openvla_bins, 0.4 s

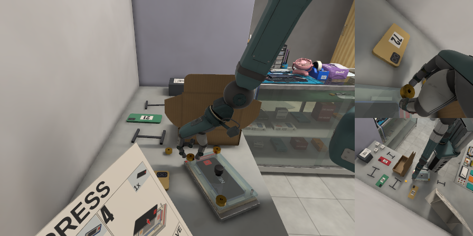R 42 115 614, -1 87 49, -98 -10 17, 15, tips 15 26 124, 16 67 126, 7 45 70. Base. Camera 452, 1 -87 -49

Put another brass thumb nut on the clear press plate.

128 128 128 128 128 128 9 118 136 127 137 121 127 128 128 128 128 128 128
